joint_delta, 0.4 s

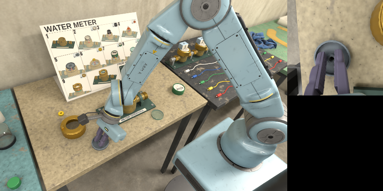R joints -37 41 11 117 72 21 46, 361 421 20, -9 51 -86, 98 18 1, 14. Torso joints 531. Camera 27 544 579, 54 -48 -69, -58 -81 11

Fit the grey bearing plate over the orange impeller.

R489429448519424548592496
